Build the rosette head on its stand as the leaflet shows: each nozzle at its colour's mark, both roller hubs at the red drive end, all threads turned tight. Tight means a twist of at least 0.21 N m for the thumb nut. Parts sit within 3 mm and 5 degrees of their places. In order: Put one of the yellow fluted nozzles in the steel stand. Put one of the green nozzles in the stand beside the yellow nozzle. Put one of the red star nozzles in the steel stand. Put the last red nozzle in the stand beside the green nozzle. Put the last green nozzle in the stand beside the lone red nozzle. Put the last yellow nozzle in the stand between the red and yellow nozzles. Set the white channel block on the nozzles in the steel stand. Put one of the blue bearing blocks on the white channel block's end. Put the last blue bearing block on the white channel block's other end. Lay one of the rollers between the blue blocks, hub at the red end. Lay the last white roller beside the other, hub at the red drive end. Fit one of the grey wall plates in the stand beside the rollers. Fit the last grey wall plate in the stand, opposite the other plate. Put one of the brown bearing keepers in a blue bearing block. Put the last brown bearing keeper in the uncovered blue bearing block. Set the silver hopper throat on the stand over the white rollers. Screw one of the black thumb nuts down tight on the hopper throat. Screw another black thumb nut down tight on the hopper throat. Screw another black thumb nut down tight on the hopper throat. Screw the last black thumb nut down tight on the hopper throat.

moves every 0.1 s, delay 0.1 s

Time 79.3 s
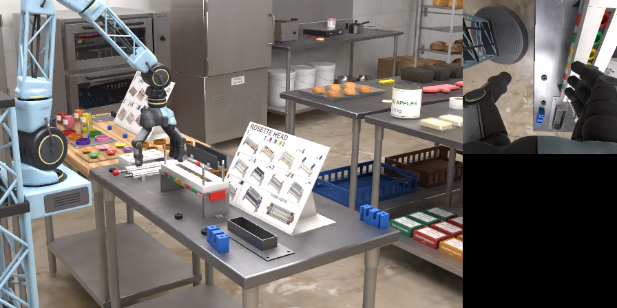C517 R436658777498600502584501554113t500430676i530567678m500567678r470567678e361510738

hold
B500500496
B500500490
B500500482
B500500474
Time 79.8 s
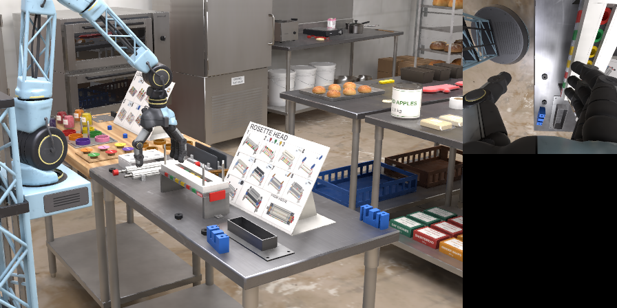C517 R437658775498600502586501551113t500430676i530567678m500567678r470567678e362510738

B500500467
B500500460
R501500499 B500500454
B500500447
B500500441
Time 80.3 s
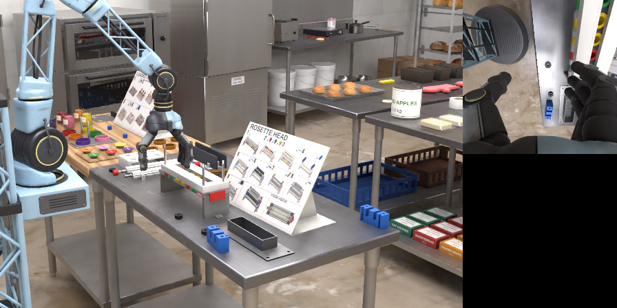C517 R444658760498600502592501539113t500430676i530567678m500567678r470567678e364510734

B500500436
B500500431
B500500427
B500500423
B500500420
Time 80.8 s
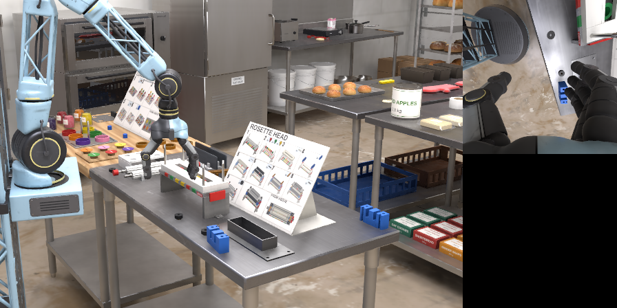C517 R450658733499600502599501515113t500430676i530567678m500567678r470567678e366510728

B500500417
R500500499 B500500415
B500500414
B500500413
B500500414
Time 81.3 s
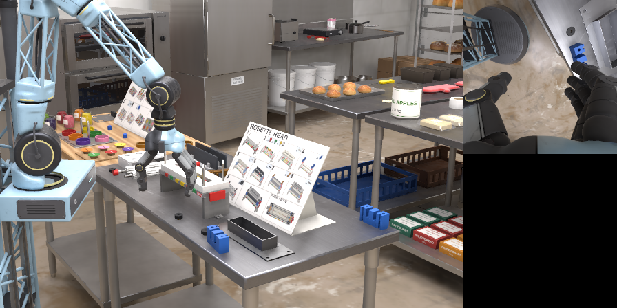C517 R449658703500600503599501489113t500430676i530567678m500567678r470567678e366510721

B500500414
B500500416
B500500417
B500500421
B500500424
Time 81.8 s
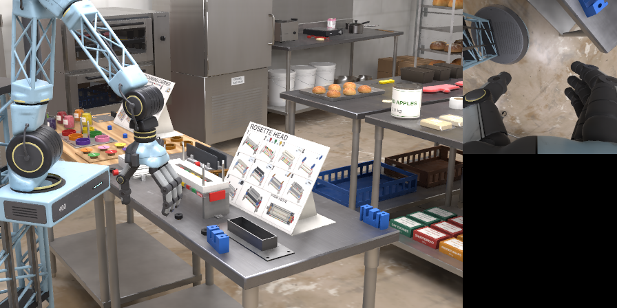C517 R437658669500600503591501458113t500430676i530567678m500567678r470567678e364510711

B500500428
B500500432
B500500437
R500500501 B500500442
B500500448
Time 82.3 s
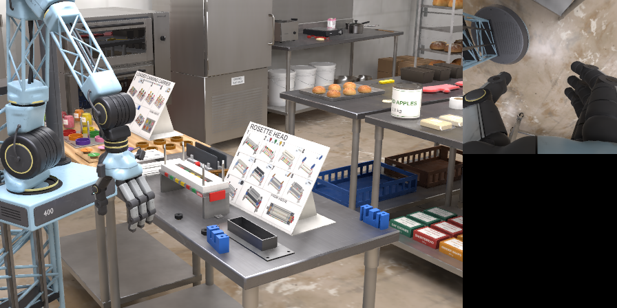C517 R422658648501600503578501438113t500430676i530567678m500567678r470567678e361510706

B500500455
B500500462
B500500469
R501500500 B500500476
B500500483
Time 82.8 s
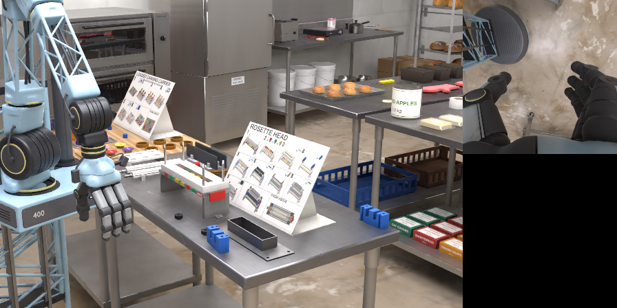C517 R412658638501600502570501429113t500430676i530567678m500567678r470567678e358510703

R501500501 B500500490
B504500497
B516500500
B532500501
B546500501
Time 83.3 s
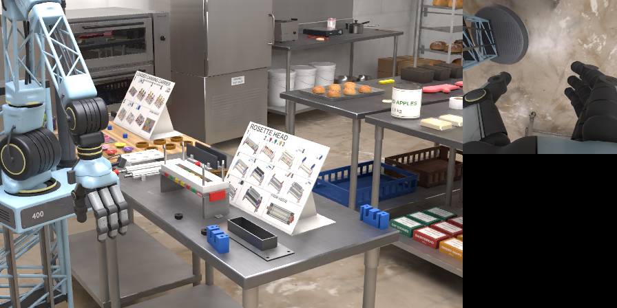C517 R414658633502600502569500427113t500430676i530567678m500567678r470567678e362510699

B554500501
B553500500
B545500500
B531500500
B515500501
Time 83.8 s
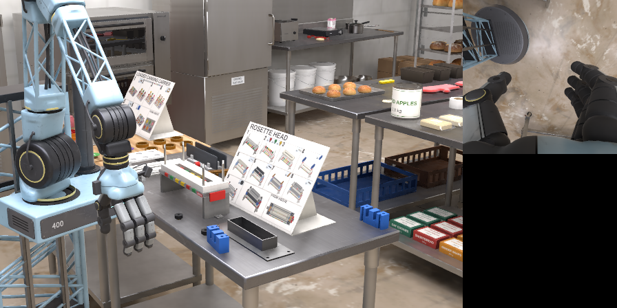C517 R432658617501600502569501427113t500430676i530567678m500567678r470567678e379510683

B504500505
B500500513
B500500522
B500500532
B499500541
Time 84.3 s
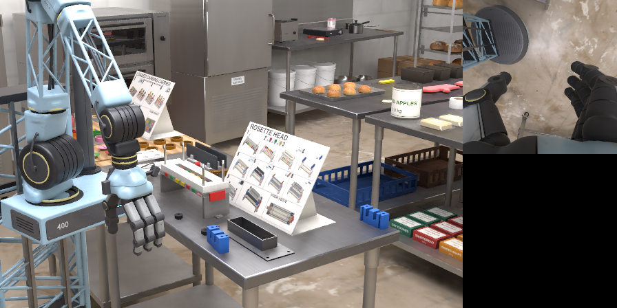C517 R437658620501600502573501431113t500430676i530567678m500567678r470567678e381510683

R500499501 B499500549
R501500501 B500500556
B500500562
B500500569
B500500574
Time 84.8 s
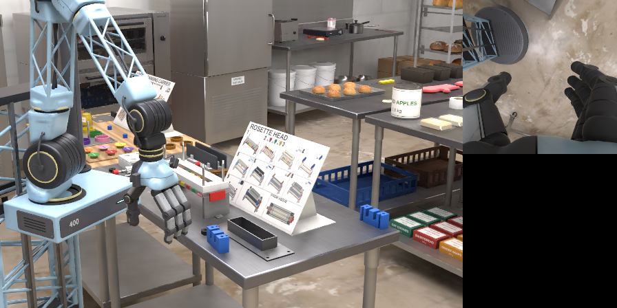C517 R450658635501600503583501445113t500430676i530567678m500567678r470567678e384510687

B500500578
B500500581
B500500583
B500500584
B500500584
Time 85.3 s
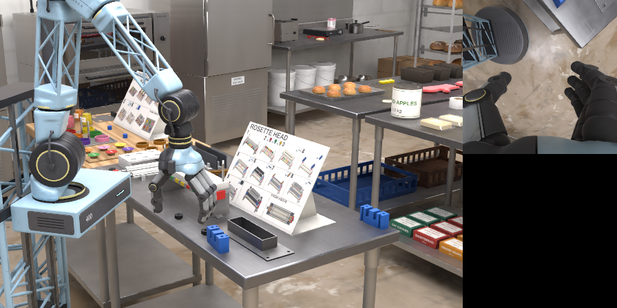C517 R466658666500600503596501473113t500430676i530567678m500567678r470567678e387510695

B500500583
B500500580
B500500577
B500500573
B500500568
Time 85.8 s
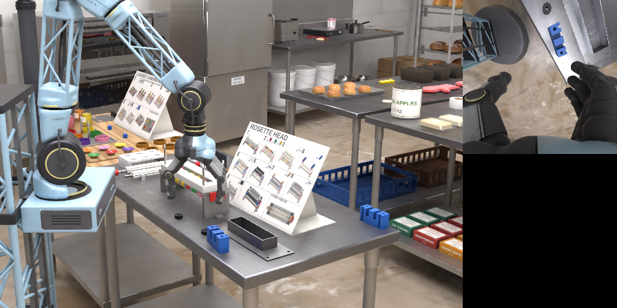C517 R472658696499600502600501500113t500430676i530567678m500567678r470567678e388510703

B500500561
B500500555
B500500547
B500500539
B500500530
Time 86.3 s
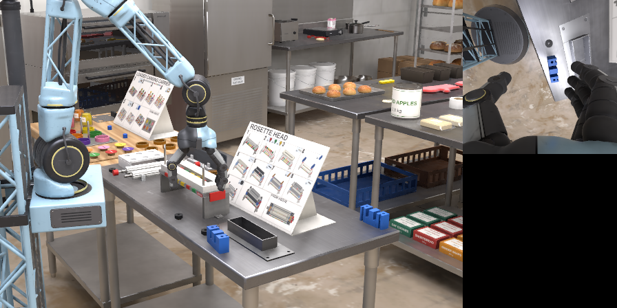C517 R471658717499600502598501518113t500430676i530567678m500567678r470567678e387510708

R500500499 B500500521
B500500511
hold
R500500499
hold
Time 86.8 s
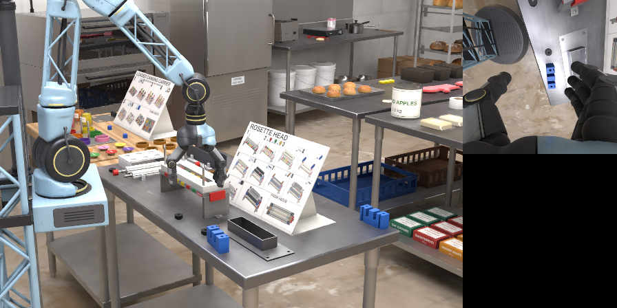C517 R471658721499600502597501522113t500430676i530567678m500567678r470567678e387510709

hold
hold
R506505495500499500500t500504500i500497500m500497500r500496500
R512512489500497500500t500507500i500494500m500493500r500493500
R522526481499494500500t500510500i500490500m500490500r500490500
R528538476499492499500t500510500i500489500m500489500r500489500
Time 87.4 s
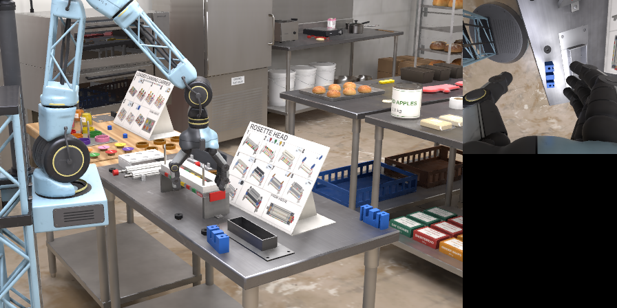C517 R474661718499600502597501525106t500434676i530564678m500563678r470563678e391510711

R530546474499491499500t500508500i500488500m500489500r500488500
R528546476499491498500t500506500i500489500m500488500r500488500
R520537482499493498500t500505500i500488500m500488500r500488500
R512526489499496498500t500506500i500488500m500488500r500488500
R504513496499498499500t500508500i500488500m500488500r500489500
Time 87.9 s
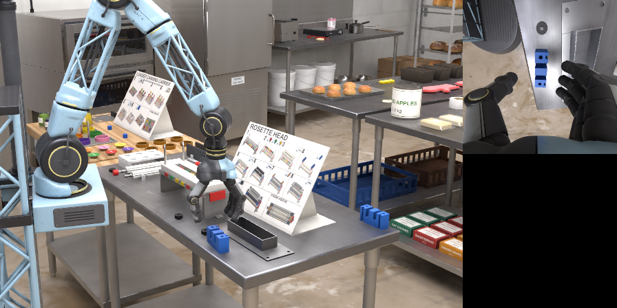C517 R486683706499600500592501538077t500444676i530545678m500545678r470544678e421519720

R501504499t500509500i500495500m500495500r500495500
Rt500511500i500495500m500495500r500496500
Rt500512500
Rt500502500m500497500r500497500
R500501500t500501500m500499500r500499500
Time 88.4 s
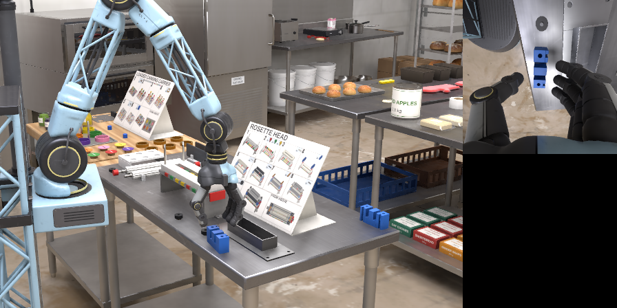C517 R487684706500600500592500539056t500457676i530537678m500537678r470537678e422519720

R500506500t500502500
R500513500t500504500i500498500m500499500r500499500
R500521501t500512498i500494499m500494499r500494499
R500525500t500502500i500500499m500500499r500499500
R500521500t500501500i500501500m500501500r500501500
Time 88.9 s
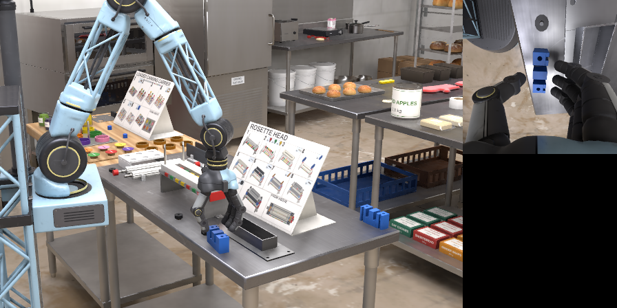C517 R487691706500600499592501539047t500463675i530533678m500533678r470534678e429523721

R500514500
R500506500501500499500
hold
R500500500
hold
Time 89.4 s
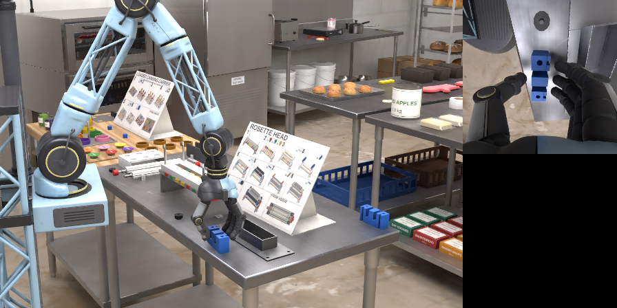C517 R487695706500600500592500539051t500462676i530536678m500536678r470536678e432524720

hold
Rt500503500i500497500m500497500r500497500
Rt500507500i500493500m500493500r500494500
Rt500510500i500490500m500490500r500490500
Rt500512500i500489500m500489500r500489500
Rt500512500i500488500m500488500r500488500
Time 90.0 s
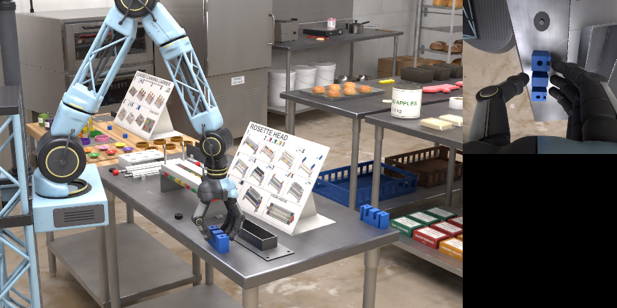C517 R487695706500600500592500539034t500470676i530527678m500527678r470528678e432524720

Rt500503500i500498500m500499500r500499500
Rt500509496i500496498m500496498r500497498
Rt500519492i500491496m500491496r500492497
Rt500526488i500487495m500486495r500487495
Rt500524490r500487496
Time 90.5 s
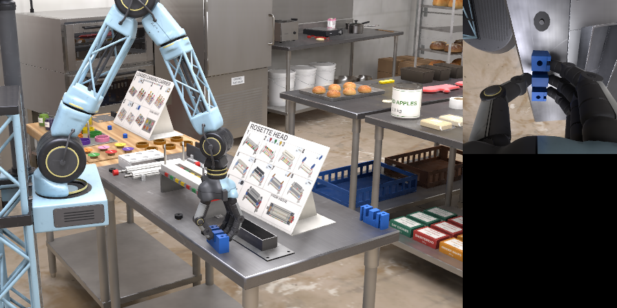C517 R487695706500600500592500539026t500475675i530524678m500524678r470525677e432524720

R500495500t500524490i500486496m500485496r500486496
R500485500
R500470500500501500500
R499452502500503500500
R498440507500507500500
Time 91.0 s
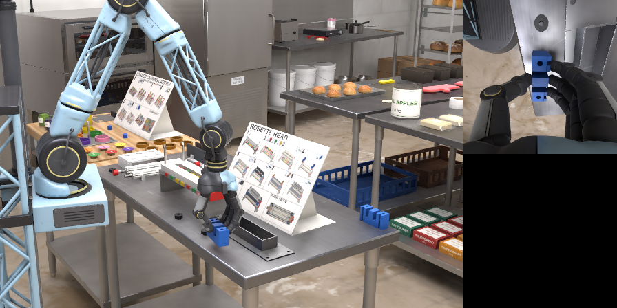C517 R487684707500600500593499537026t500475675i530524678m500524678r470525678e422519719

R495434515500512500500
R490436526500515501500
R487441538499517501500
R484449548499518501500
R481459555500520501500
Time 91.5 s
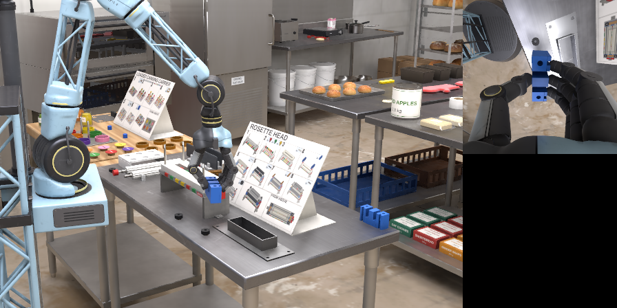C517 R482654721501600500599499513026t500475675i530524678m500524678r470525678e393511713

R479467560501521501500
R478473564501521501500
R477478566500521501500
R476484567500522501500
R476487568501522500500
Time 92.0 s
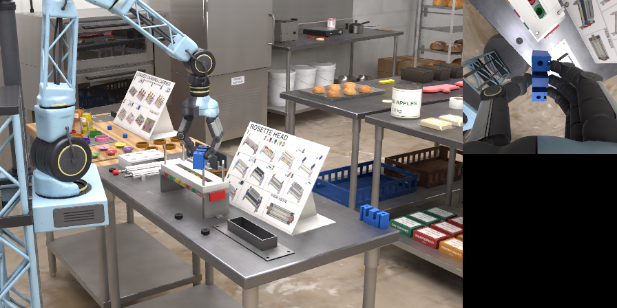C517 R471641752501600499597499476026t500475675i530524678m500524678r470525678e383510710

R476490568501522500500
R476493568501522501500
R476496569501522501500
R476498569501521500500
R475499569501520500500
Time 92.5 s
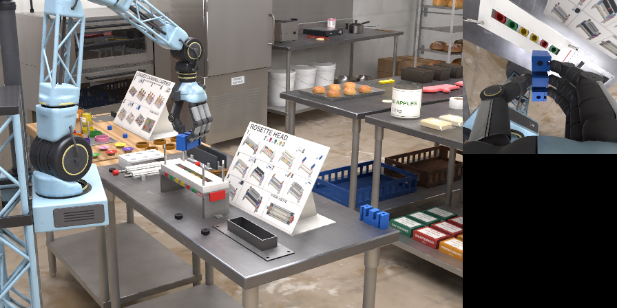C517 R460638787501600499581499441026t500475675i530524678m500524678r470525678e386510719

R476501568501519500500
R476504568501518500500e509507537
R477508566502517500500e508509540
R477511563502515500500
R482514551501511500500
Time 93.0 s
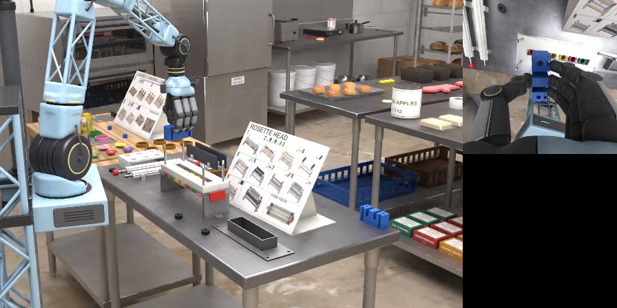C517 R448641820501600499559499419026t500475675i530524678m500524678r470525678e391514737

R489515532501507500500
R494512516501504500500
R498506506
hold
hold
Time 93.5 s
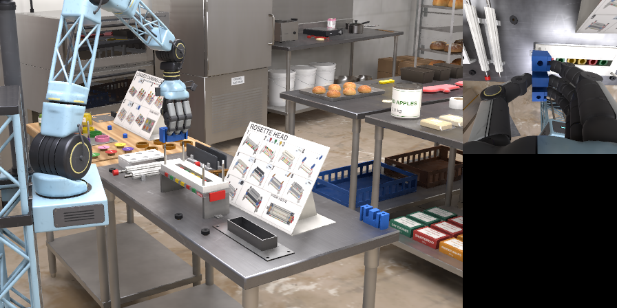C517 R445646830501600499553499415026t500475675i530524678m500524678r470525678e393517745

hold
hold
hold
R500501499499500499500t500523491i500485495m500485494r500486495
R501503499497501498500
R501505500497501498500
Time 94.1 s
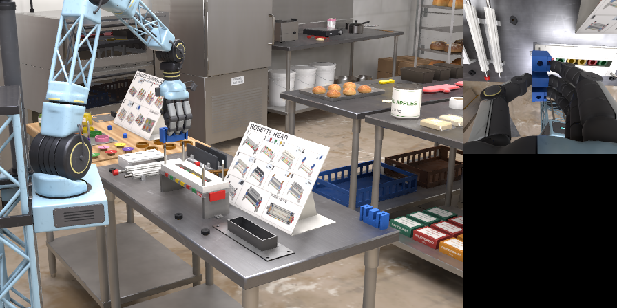C517 R445646829502600499553498415025t500475675i530524678m500524678r470524678e393517745

R500506500
R500506500
R500505499
R500505500
R499505500
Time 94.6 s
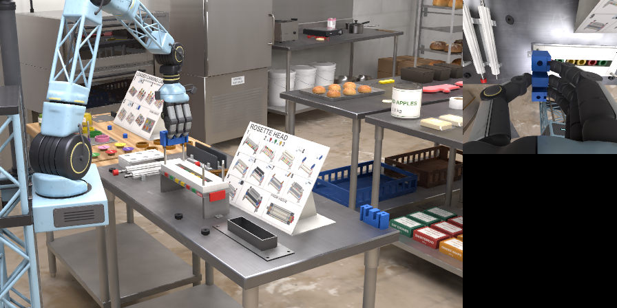C517 R446649829503600497553496415025t500475675i530524678m500524678r470524677e393518748

R499505500
R500506500
R500506500
R500505499
hold
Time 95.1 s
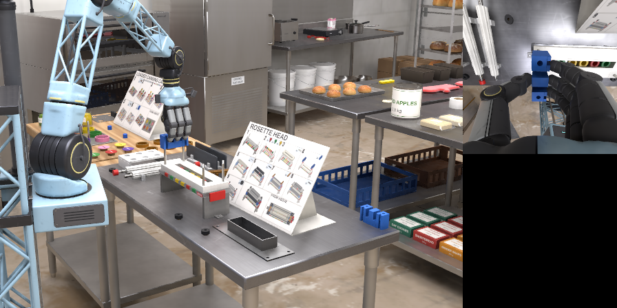C517 R446652829503600497553496415026t500475675i530524678m500524678r470524677e394518749

hold
hold
R500507500
R500517500500499500500
R500528501
R500531501
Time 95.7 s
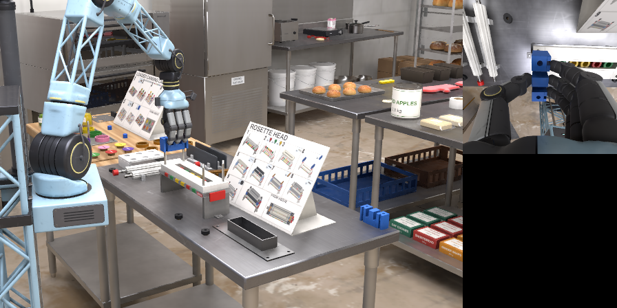C517 R446657829503600496553495416026t500475675i530524678m500524678r470524677e395520752

R499527500
R499518499t500517494i500489496m500489496r500490497
R499509499t500506498i500496499m500496499r500496499
R500503500t500499500i500501500m500501500r500501500
hold
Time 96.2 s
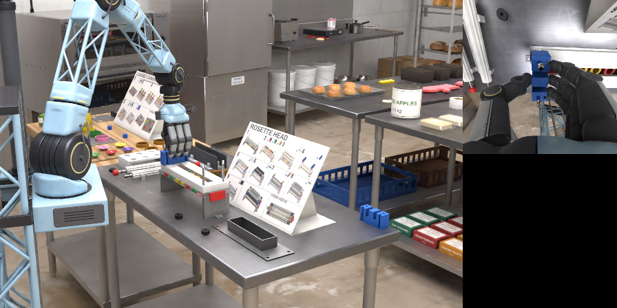C517 R445667829503600496553495415026t500474675i530524678m500524678r470524678e397522757

Rt500499500i500501500m500501500r500501500
Ri500501500r500501500
Rt500497500i500503500m500503500r500503500
Rt500492500i500508500m500507500r500507500
Rt500491500m500508500r500507500
Rt500494500i500505500m500505500r500505500
R500498500r500502500
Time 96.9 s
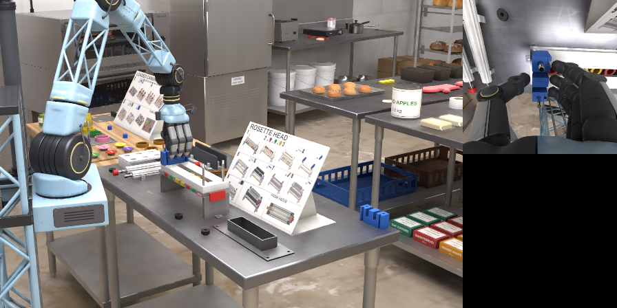C517 R445667829503600497553496416041t500467675i530532678m500531678r470532678e397522757

R501489499
R502478499t500498501i500502500m500502500r500502500
R506462496t500497501i500503500m500503500r500503500
R513451494
R528448487t500498500
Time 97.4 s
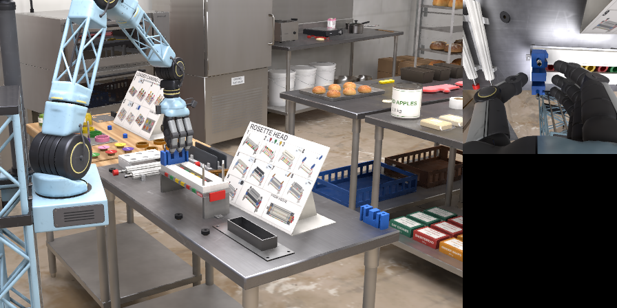C517 R447657829503600497553496415049t500463676i530535678m500535678r470535678e395519750

R543452480
R556461474
R561468471
R563474470
R564478470
